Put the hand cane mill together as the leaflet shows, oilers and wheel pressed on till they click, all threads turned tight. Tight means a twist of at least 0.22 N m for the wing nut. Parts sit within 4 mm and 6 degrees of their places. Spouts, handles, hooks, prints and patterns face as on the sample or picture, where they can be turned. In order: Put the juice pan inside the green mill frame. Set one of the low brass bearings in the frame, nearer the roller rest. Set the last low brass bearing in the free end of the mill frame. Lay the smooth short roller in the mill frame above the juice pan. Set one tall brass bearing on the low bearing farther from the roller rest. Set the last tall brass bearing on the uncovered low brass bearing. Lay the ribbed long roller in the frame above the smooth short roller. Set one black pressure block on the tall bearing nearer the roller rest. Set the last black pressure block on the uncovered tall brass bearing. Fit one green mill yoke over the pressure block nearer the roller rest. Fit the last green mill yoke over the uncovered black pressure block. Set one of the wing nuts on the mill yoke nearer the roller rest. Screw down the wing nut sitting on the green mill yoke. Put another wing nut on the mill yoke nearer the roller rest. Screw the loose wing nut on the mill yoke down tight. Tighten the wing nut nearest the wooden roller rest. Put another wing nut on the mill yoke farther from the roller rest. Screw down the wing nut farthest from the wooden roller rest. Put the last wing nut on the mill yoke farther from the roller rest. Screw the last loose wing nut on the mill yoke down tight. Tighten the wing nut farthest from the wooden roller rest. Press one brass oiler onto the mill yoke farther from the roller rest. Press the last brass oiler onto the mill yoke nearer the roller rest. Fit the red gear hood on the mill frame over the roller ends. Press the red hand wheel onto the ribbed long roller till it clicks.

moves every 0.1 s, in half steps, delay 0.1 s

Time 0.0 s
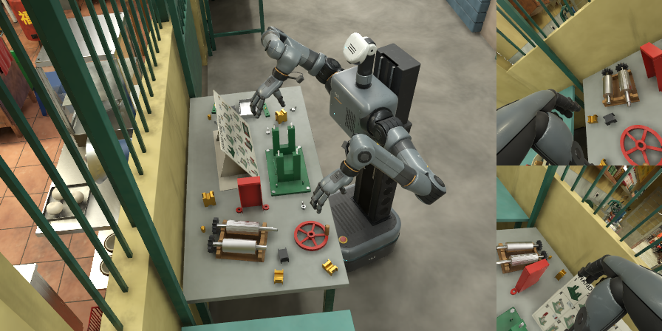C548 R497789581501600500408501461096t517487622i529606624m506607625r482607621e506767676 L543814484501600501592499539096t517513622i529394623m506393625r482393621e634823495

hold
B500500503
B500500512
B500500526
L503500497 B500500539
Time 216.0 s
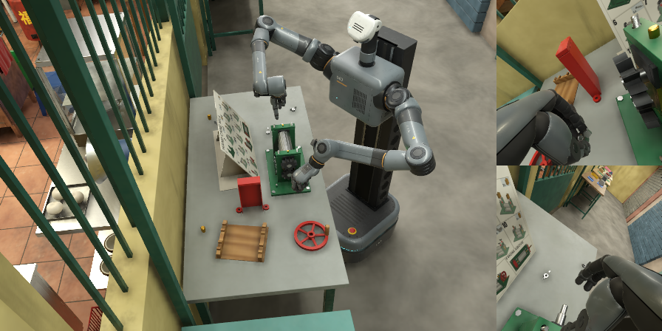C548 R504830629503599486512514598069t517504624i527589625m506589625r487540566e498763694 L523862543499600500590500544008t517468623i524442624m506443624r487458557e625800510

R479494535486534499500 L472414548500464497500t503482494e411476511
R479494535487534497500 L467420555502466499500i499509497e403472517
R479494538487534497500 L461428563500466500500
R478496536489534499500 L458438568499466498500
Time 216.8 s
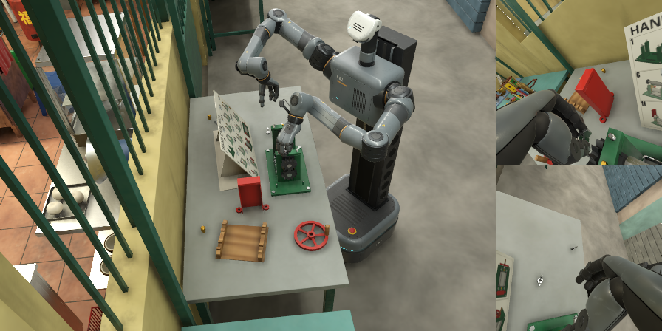C548 R494828645492594467562530572072t517502624i528590625m506591625r487540566e514771722 L506834571500600500553500585008t517468623i524442624m506443624r486457556e581785526

R479498535493534498500 L483512527500488500500e468476531
R478498533493534498500 L492512512500494500500e484484518
R480498532493536498500 Lt502485495i499508497m500507497
R478500533493536498500 L500502500501500502500t502488497i499507498m500506498
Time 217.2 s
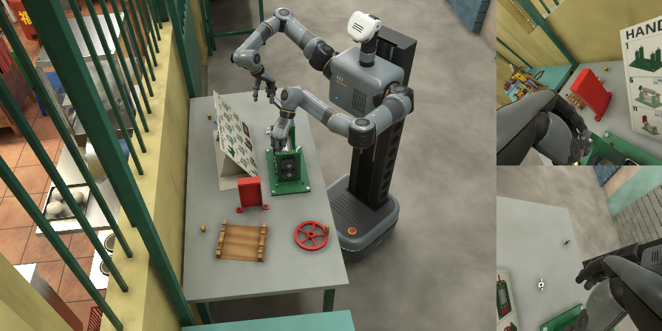C548 R489827653485592465579533552072t517502624i528590625m506591625r487540566e522774728 L503836576501600500546500589008t517468623i524442624m506443624r486457556e576781531

R478500533495536497500
R478500533495536497500 Lm500506497
R477500535495536497500e525518518 Lt502487496
R477502535495536497500
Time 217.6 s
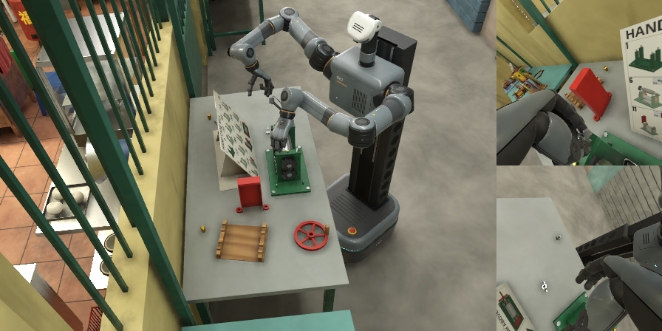C548 R484827660477591466591532526072t517502624i528590625m506591625r487540566e528777732 L503836576500600500546500589008t517468623i524442625m506444625r486457556e577781531

R475502533496536495500
R477504535498536494500
R475502533498536494500
R475504533498536494500
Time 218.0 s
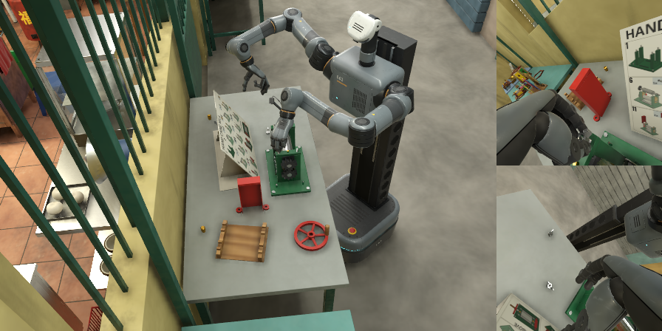C548 R478828668472592471596529499072t517502624i528590625m506591625r487540566e532779734 L503836576500600500546500589008t517468623i524442625m506443624r486457556e577781531

R473506533498536494500
R473506533498536494500
R473506533499536493500
R473508533499536493500
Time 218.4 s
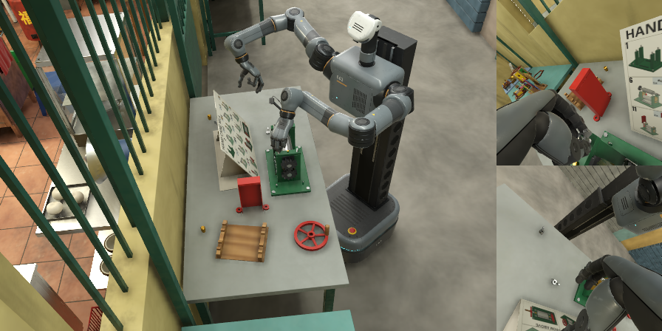C548 R472829675470593477593524473072t517502624i528590625m506591625r487540566e534779735 L503836576500600500546500589008t517468623i524442625m506443624r486457556e577781531

R470508533499536493500e501506502
R470510533500536490500
R470512533500534490500
R467514532500534490500
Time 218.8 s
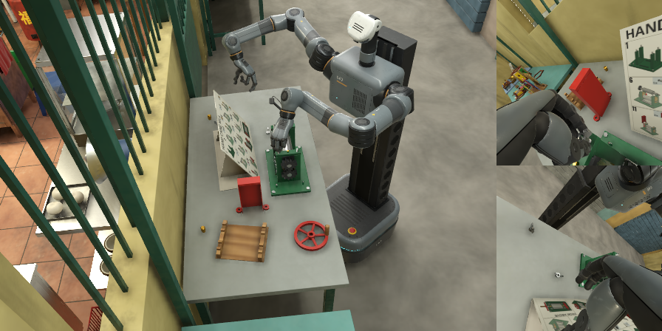C548 R465831683472595485584517448072t517502624i528590625m506591625r487540566e533779735 L503836576500600500546500589008t517468623i524442625m506443624r486457556e577781531

R466516531501534489500
R467518529500534487500
R464520529500534487500
R464522529501534486500
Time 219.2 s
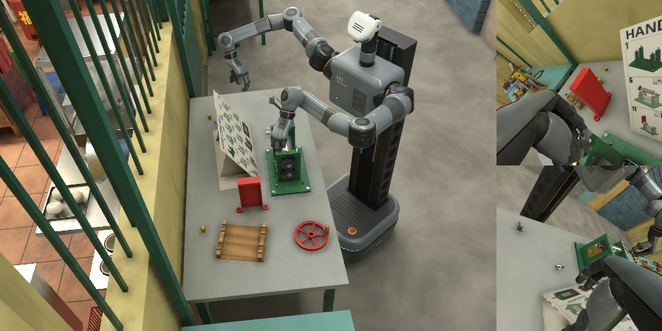C548 R458835690478597492569510428072t517502624i528590625m506591625r487540566e530777733 L503836576500600500546500589008t517468623i524442625m506443624r486457556e577781531

R465524526501534486500
R463526525501532486500
R462528523501532486500
R462532520500534487500
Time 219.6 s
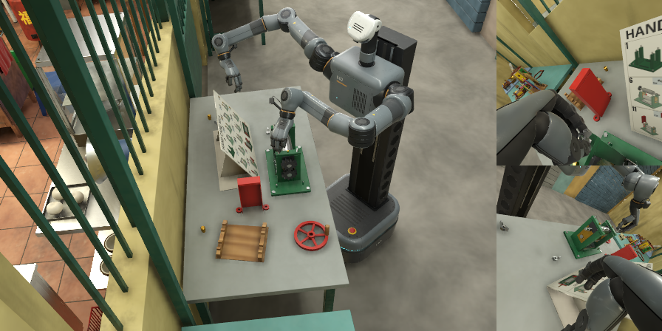C548 R450840696488599497549503413072t517502624i528590625m506591625r487540566e522776729 L503836576500600500546500589008t517468623i524442625m506443624r486457556e577781531

R464534516498534488500
R466536512500534490500
R469538510501534492500
R468542505502534496500
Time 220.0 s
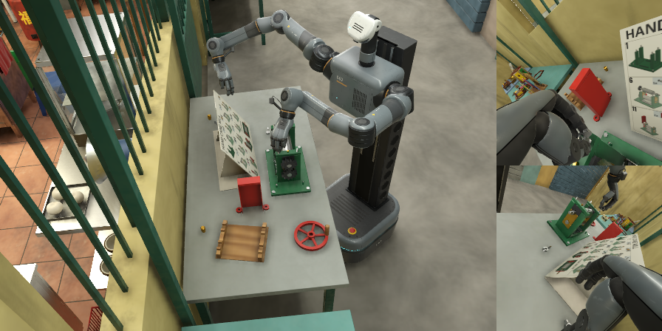C548 R442848699497600499525499403072t517502624i528590625m506591625r487540566e516776724 L503836576500600500546500589008t517468623i524442625m506443624r486457556e577781531

R467550498500530497500
R467560494499524498500e471516480
R463574484500516500500e461532475
R463584476500510500500
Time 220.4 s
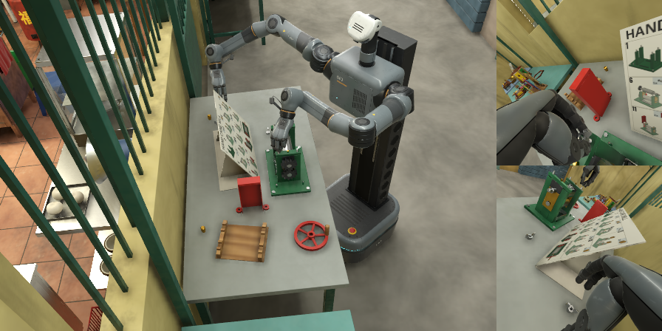C548 R435860699500600499504499400072t517502624i528590625m506591625r487540566e509780719 L503836576500600500546500589008t517468623i524442625m506443624r486457556e577781531

R466580471
R472572472501500502500
R481552477
R489532483
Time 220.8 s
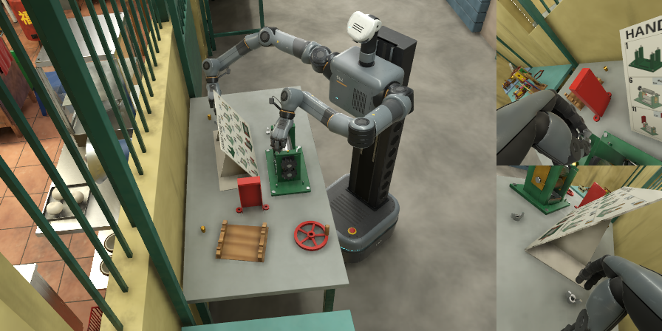C548 R429876694501600499501499400072t517502624i528590625m506591625r487540566e501788713 L503836576500600500546500589008t517468623i524442625m506443624r486457556e577781531

R495514491
R500504497
hold
hold
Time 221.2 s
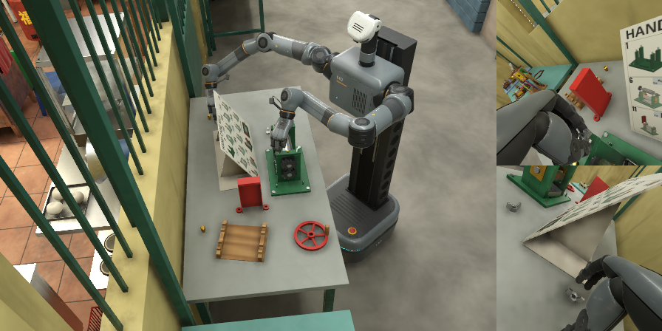C548 R427880692500600500502500400072t517502624i528590625m506591625r487540566e499791711 L503836576500600500546500589008t517468623i524442625m506443624r486457556e577781531

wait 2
L500500497
L500502497
L499504496
L498506494
